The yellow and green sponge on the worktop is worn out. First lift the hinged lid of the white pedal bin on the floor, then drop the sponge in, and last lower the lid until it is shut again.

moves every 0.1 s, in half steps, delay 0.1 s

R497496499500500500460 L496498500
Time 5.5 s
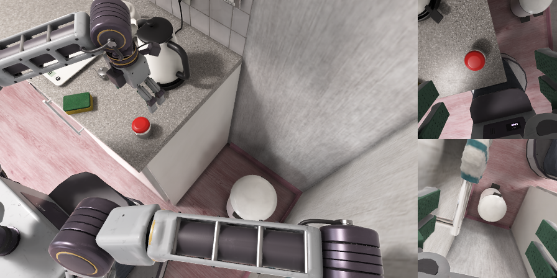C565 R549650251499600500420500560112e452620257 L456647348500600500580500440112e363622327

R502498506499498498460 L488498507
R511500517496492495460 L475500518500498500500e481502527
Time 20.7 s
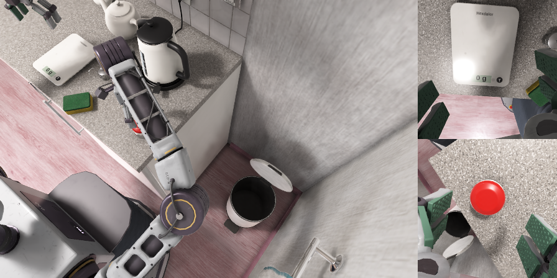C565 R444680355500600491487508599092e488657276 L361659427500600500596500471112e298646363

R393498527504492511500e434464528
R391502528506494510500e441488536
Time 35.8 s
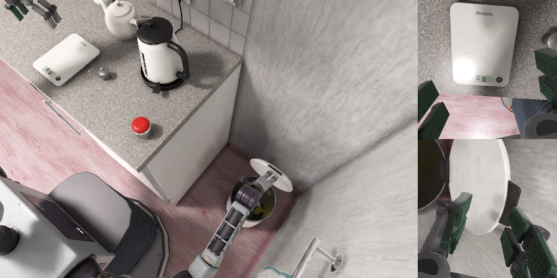C565 R571783328550571549553430547050e484769220 L362659427500600500596500471112e298647363

R536518542499490496500
R525530531
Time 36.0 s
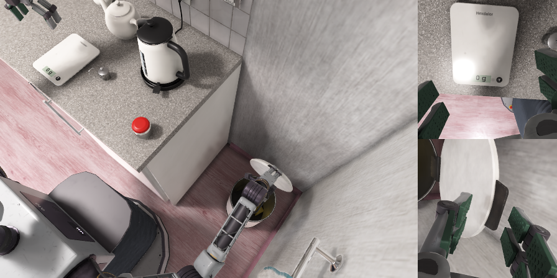C565 R575784333548571551550430551050e488765224 L362659427500600500596500471112e298646363

R513530516
R501524504
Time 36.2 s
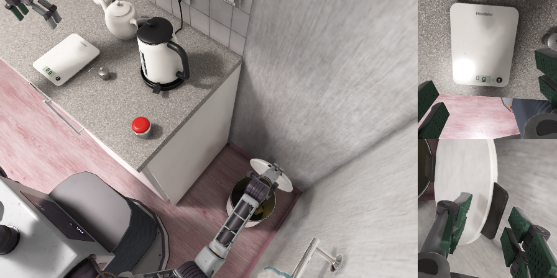C565 R578787336548571551549430552050e489764228 L362659427500600500596500471112e298646363

R488514485504502499500
R473508470507500495500
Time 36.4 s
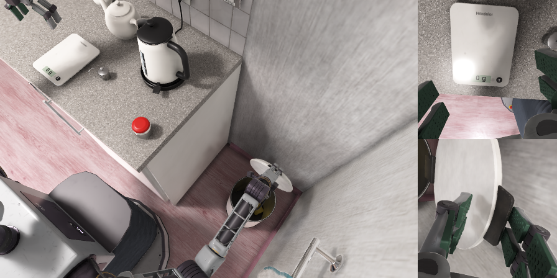C565 R578790336548571551548429552050e489764229 L362659427500600500596500471112e298646363

R460508453508500493500
R451514442510500492500
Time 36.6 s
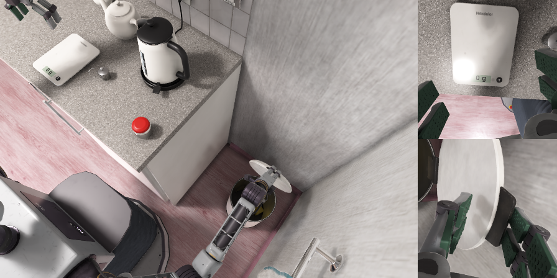C565 R575790332550568553547427550050e486767225 L362659427500600500596500471112e297646363

R446522435512500491500e450528412
R446528433512500491500
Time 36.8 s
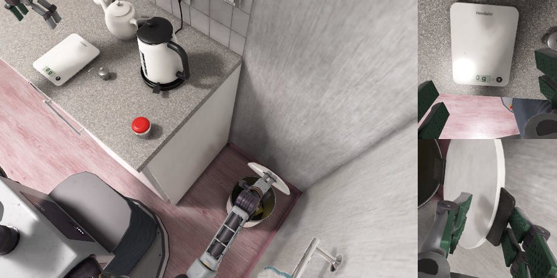C565 R569792326552565556544424547050e482770217 L362659426500600500596500471112e297646363

R443536432511500489500e420532428
R441546433511500489500e399536441
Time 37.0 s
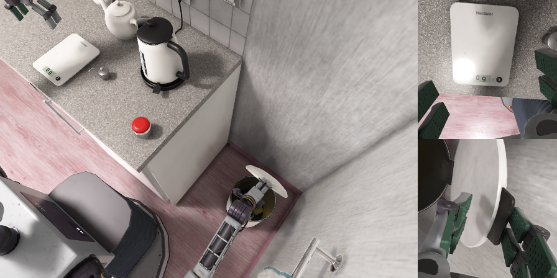C565 R564795319554560558542420544050e476772207 L362659426500600500596500471112e298647363

R442556430513500489500
R446564433513500489500
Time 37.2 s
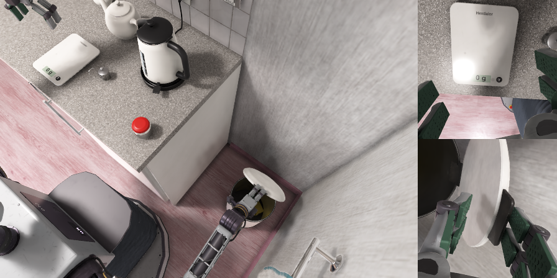C565 R557800312557556561538417541050e466776200 L362659426500600500596500471112e298647364

R449572436513500489500
R451578442513502489500
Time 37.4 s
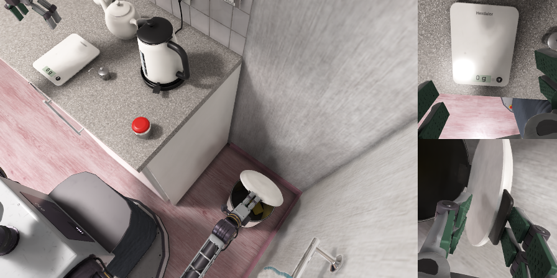C565 R552807306559551563535414537050e456778193 L362659426500600500596500471112e298647364

R455584447513502489500
R460590453513500489500
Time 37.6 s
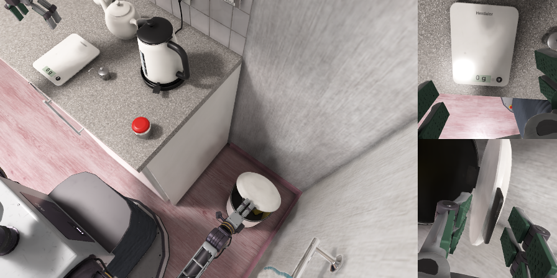C565 R547815300561545565531411533050e447778189 L362659426500600500596500471112e298647364

R471590464511500489500
R482584475510500492500
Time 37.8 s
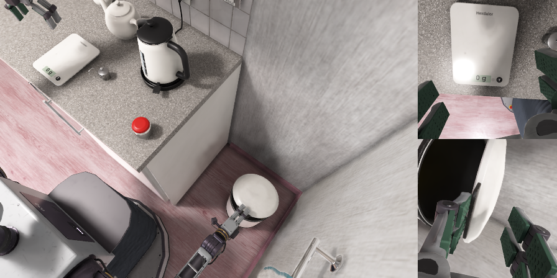C565 R543825295563540567527408529050e441778186 L362659427500600500596500471112e298647364

R488572485510500492500
R494558490509500494500
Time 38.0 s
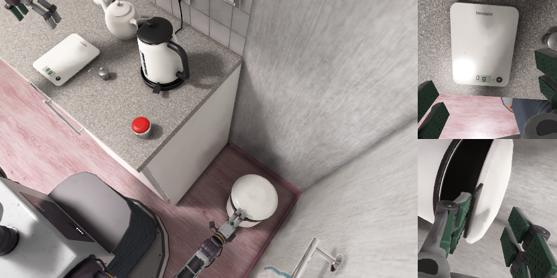C565 R541834293564535568524407526050e439778186 L362659427500600500596500471112e298647364

R493544494505500496500
R496530495503500497500
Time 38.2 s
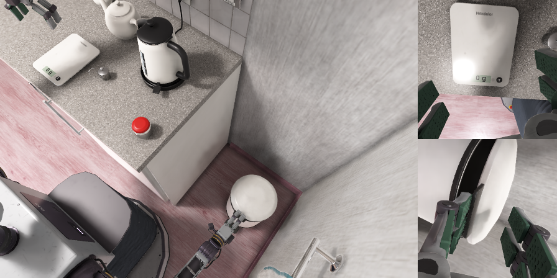C565 R541840292565532569522405523050e439779188 L362659427500600500596500471112e298647364

R499522496
R501516497502500499500
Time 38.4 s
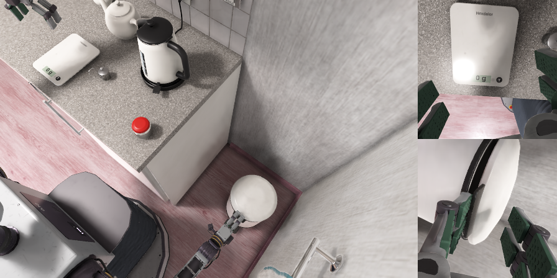C565 R540843291565531569521405522050e439779189 L362659427500600500596500471112e298647364

R500510500
R500508500
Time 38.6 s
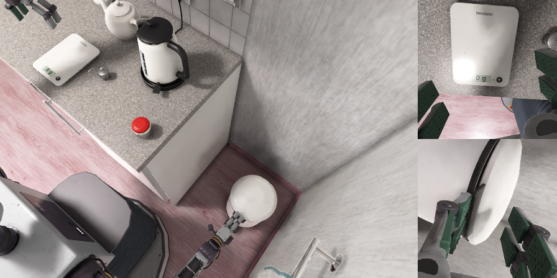C565 R540845291565530569521405522050e440780189 L362659427500600500596500471112e298647364

R500506500502500499500
R499506498
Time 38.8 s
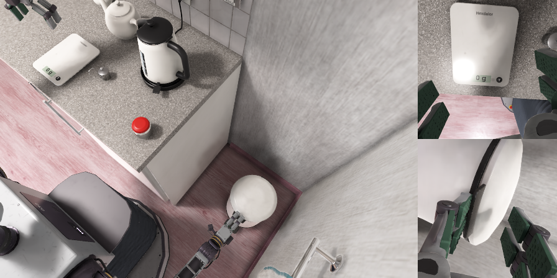C565 R540846291565530569521405522050e440780190 L362659427500600500596500471112e298647364

R499506498
R500506500
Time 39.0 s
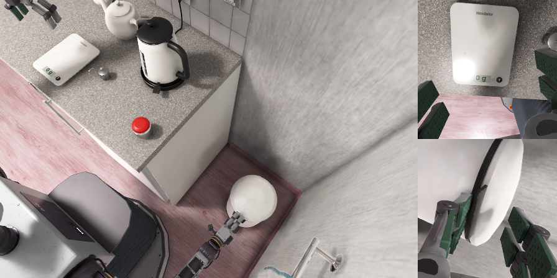C565 R540847291565529570520404521050e440780190 L362659427500600500596500471112e298647364

R499508496
R494508490
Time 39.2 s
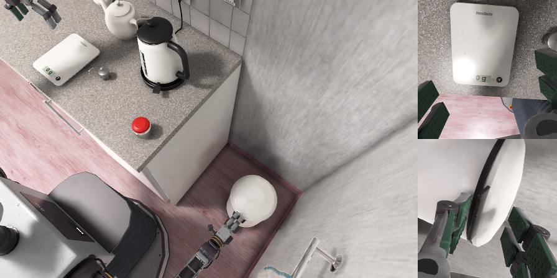C565 R540848291565529570520404521050e441780191 L362659427500600500596500471112e298647364

R483504479
R475498469
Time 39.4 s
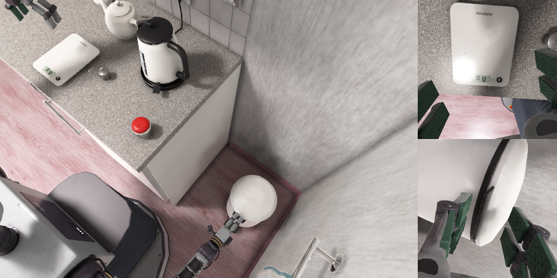C565 R539849290565529570521404521050e441780190 L362659427500600500596500471112e298647364

R466492457
R459484452
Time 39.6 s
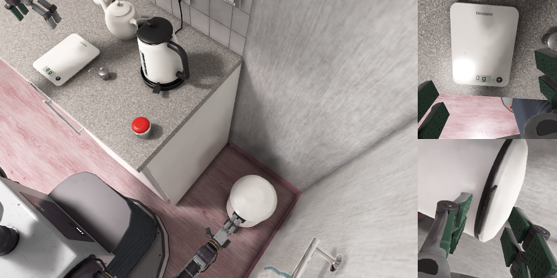C565 R536848287566529570521404521050e438779188 L362659427500600500596500471112e298647364

R460482453
R468484461
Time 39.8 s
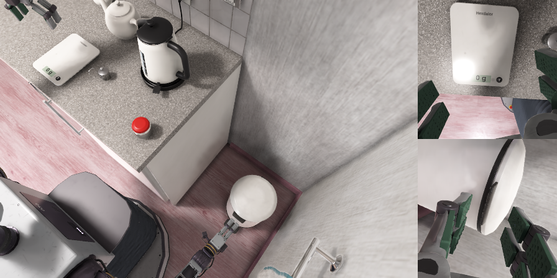C565 R532847281565530570521405521050e434777183 L362659427500600500596500471112e298647364

R479488474
hold
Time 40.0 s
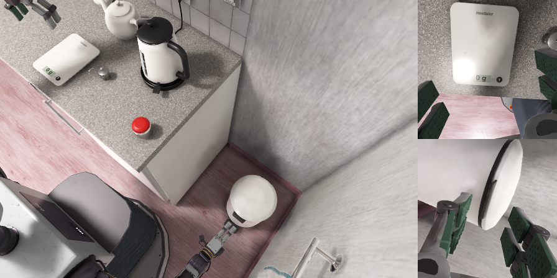C565 R529845278565530570521405521050e431775179 L361659427500600500596500471112e298647364

hold
hold
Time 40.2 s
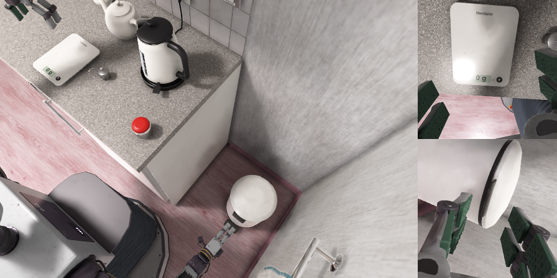C565 R528845277566529570520404521050e430774178 L362659427500600500596500471112e298647364

hold
R499498498
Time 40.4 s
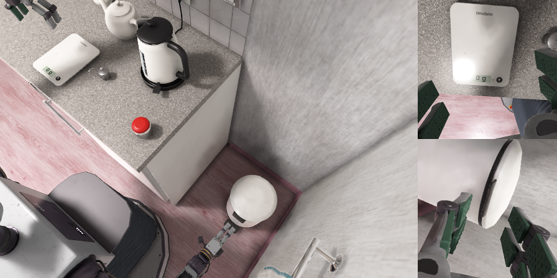C565 R528845277566529570520404521050e430774178 L362659427500600500596500471112e298647364

hold
hold
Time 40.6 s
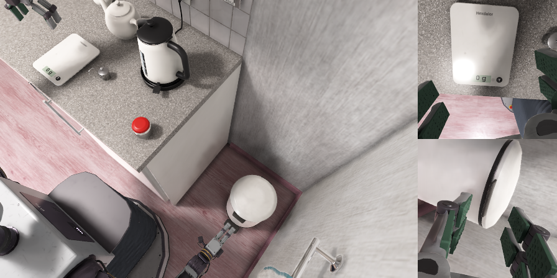C565 R528845277566529570520404521050e430774178 L362659427500600500596500471112e298647364

hold
hold
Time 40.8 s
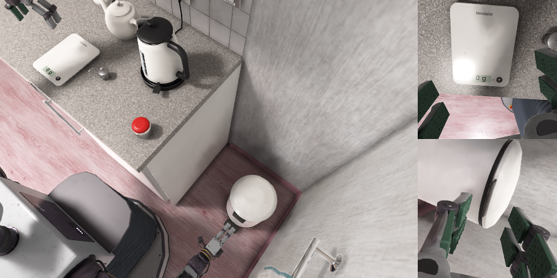C565 R528845277566529570520404521050e430774178 L362659427500600500596500471112e298647364

hold
hold
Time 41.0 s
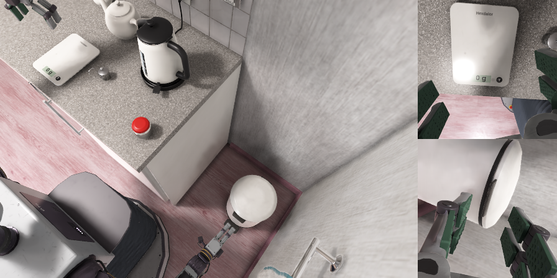C565 R528845277566529570520404521050e430774178 L362659427500600500596500471112e298647364

done
